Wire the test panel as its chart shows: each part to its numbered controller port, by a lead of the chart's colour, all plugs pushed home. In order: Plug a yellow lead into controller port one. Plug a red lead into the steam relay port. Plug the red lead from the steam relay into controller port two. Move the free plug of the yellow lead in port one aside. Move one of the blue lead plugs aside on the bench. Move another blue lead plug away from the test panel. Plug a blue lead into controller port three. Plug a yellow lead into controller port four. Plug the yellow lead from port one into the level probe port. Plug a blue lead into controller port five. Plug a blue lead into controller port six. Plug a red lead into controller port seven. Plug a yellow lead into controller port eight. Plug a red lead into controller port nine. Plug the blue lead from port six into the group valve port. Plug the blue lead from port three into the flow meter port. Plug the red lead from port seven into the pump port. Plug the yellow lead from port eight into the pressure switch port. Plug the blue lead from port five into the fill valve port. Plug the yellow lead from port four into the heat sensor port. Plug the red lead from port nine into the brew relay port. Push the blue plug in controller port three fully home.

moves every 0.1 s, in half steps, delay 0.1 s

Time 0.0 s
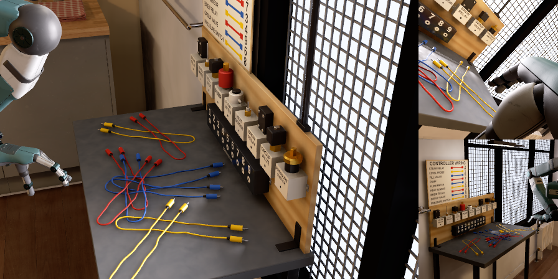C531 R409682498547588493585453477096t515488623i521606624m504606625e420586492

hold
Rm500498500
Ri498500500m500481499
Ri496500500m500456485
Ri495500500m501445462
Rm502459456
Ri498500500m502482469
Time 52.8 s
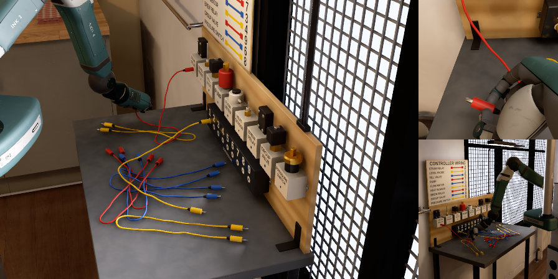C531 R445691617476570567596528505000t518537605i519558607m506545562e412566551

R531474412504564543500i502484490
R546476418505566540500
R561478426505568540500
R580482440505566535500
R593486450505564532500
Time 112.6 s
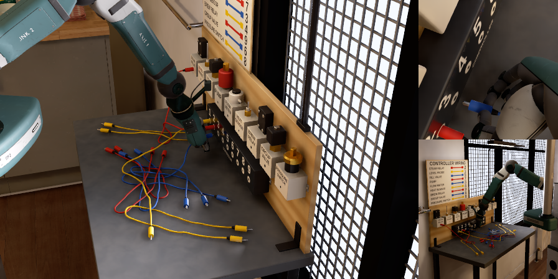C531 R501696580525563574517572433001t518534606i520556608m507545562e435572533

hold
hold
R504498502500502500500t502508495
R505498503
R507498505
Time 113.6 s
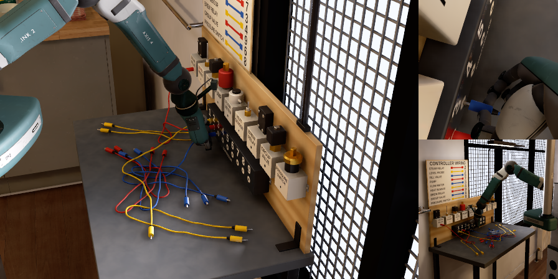C531 R504696581528563572509573432001t519534606i520556608m507545562e436574534

R506500501t502510495i501490494
Rt502512494i501488493
Rt502514492i501486491
Rt502516491i501484490
Rt503518489i503483489
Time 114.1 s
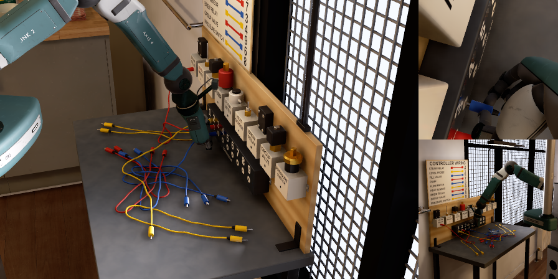C531 R505695581528563572509573432001t518534606i519556608m507545562e436574534

Rt503519488i503483488
hold
hold
hold
R503502500502500499500
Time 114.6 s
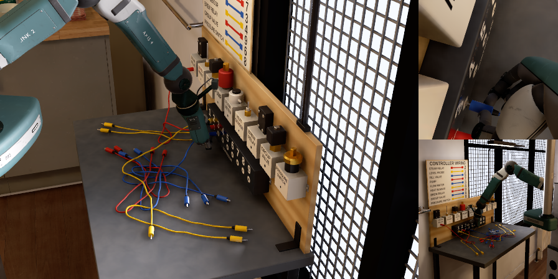C531 R505695581528563572509573432001t518534606i519556608m507545562e436574534

R503504500502500496500
R503504500503498495500
R507502502502500496500
R510500502500502500500
R514500504500504503500
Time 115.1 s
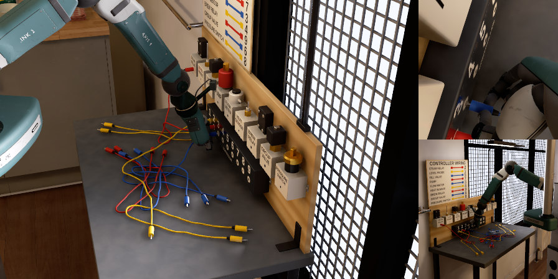C531 R505696581529561573512574434001t518534606i519556608m507545562e436574534

R515500506
R515500506500502503500
R518500506
R522500508
R519502508
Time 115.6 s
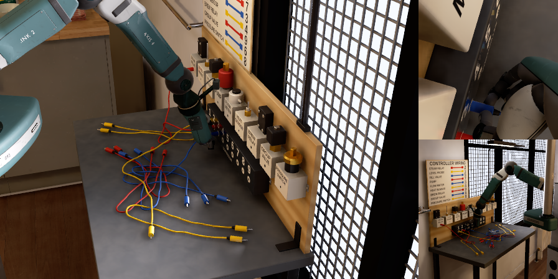C531 R507695582529562573509574433001t517535606i519556608m507545562e437575534

Rt503518489i503482487
hold
R508502504502500499500
R501502502502498496500
hold
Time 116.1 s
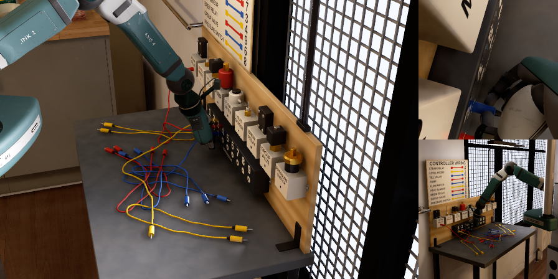C531 R507695582530562573510574433001t515535606i519556608m507545562e437575534

R501502502
hold
hold
R501502502t502510495i501490494
R500502500t500500501i500499500
Rt500498500i500502500
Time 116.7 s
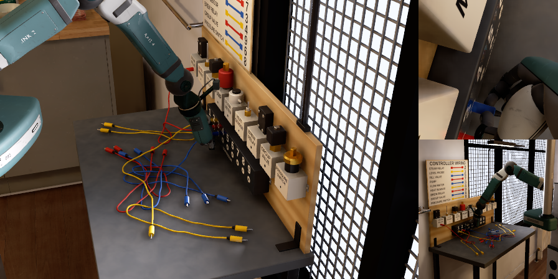C531 R507695582530561573511574434001t515535606i518556608m507545562e437575534

R499500498t500496500i500504500
R488488489t501492500i500509499m500499503
R474474478499498498500t501492501i499508499m500499506
R452466480496484495500t502498500i499505500m500500507
R434466495491464489500i499501500m500500506
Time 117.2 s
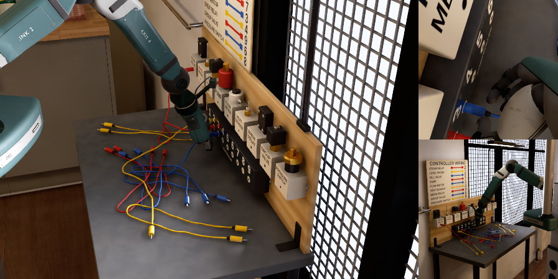C531 R504692579529561573512574434014t516526607i518565607m507544566e435571532

R420474516486442483500t501503499m500500506
R413480533484426477500
R409484541481418474500
R407486545480418472500
R407488548480416472500
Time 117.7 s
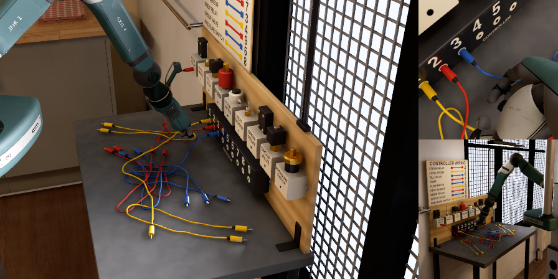C531 R482687584498569573561558446011t517529606i517565608m507544573e426561532

R407490548480416470500
R406498549480416470500m500500501
R404506550481416467500
R403516551482416466500
R401522550482416466500
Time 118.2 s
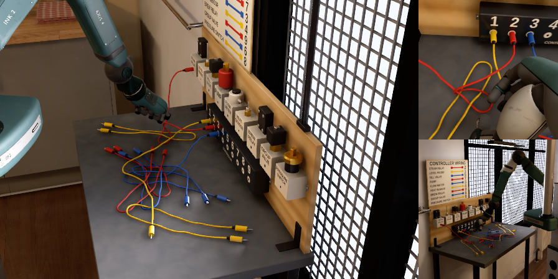C531 R458687594474584548595530499011t517529606i517565608m507544574e416557537

R401526550484418464500
R402528547485418463500
R402530547485420463500
R406530543486424465500
R420534538489436468500
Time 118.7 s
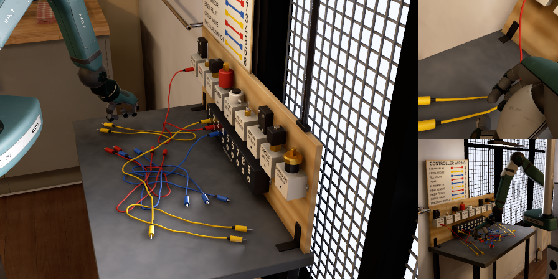C531 R434694604481597517578504562011t517529606i517565608m507544574e408559547

R436538529494450474500
R460544517497470484500
R479542509
R493528504500498500500
hold
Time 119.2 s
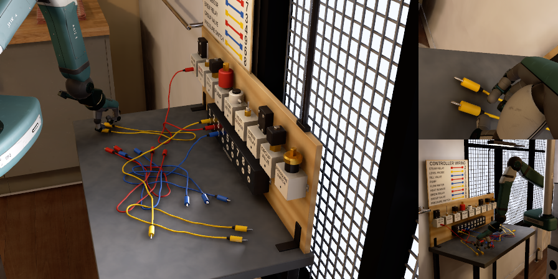C531 R424704608493599509555496583011t517529606i517565608m507544574e404567557

hold
hold
R497512503
R495524507500498500500
R494530505
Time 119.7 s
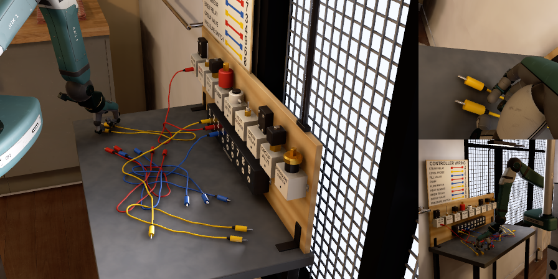C531 R423706608493599509555497583011t517529606i517565608m507544574e404569558

R497526503
R500514500
hold
Rt500499501
hold
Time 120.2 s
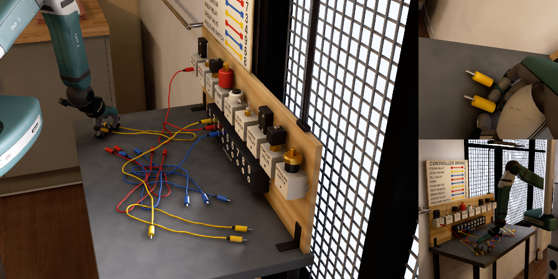C531 R423710609493599508555497584010t517529605i517565608m507544574e405573561

Rt500499502
Rt500503501i500496500
R501504502t501504499i501496498m500500499
Rt501511496i502490495m500500497
R503504503t502517492i503485491
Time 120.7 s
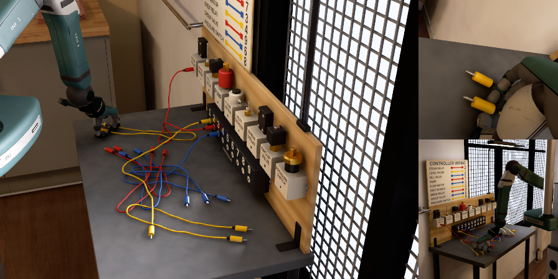C531 R423710609493599508555497584006t518532605i518562607m507544574e405573561

R501502502503504503500t502516493i503486493m500500497
R500500500517528517500t501511496i502489496m500500497
R500500497529552533500t501509496i502490496m500500497
R501502494540562539500t500506497i501492496m500500497
R499504496546558537500t500503498i501495498m500500497
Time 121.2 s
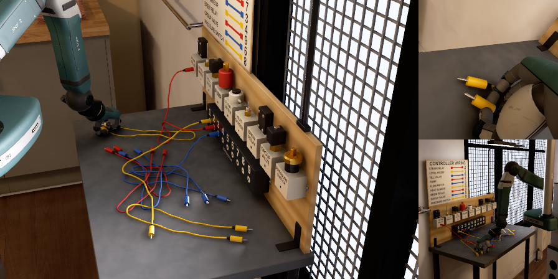C531 R423710610482595524573496568000t519537604i519559606m507544569e406575561

R499506496552550532500t499501499i500497499m500500497
R499508496550540526500t499500500i500499500m500500497
R499506496534524516500t500499500i500500501m500500497
Rt500498501i500501500
R499504498504502502500m500500501
